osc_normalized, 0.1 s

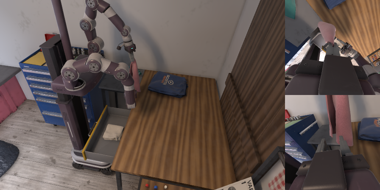R 351 95 974, -27 96 -12, 96 27 -1, 44. L 348 189 1180, 21 0 -98, 63 -77 13, 3. Base. Camera 641 -1040 1865, -12 76 -64, 98 19 3

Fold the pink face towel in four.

[0.000, 0.000, 0.000, 0.000, 0.000, 0.000, 0.06, 0.000, 0.000, 0.000, 0.000, 0.000, 0.000, 1.00, 0.000, 0.000, 0.000]
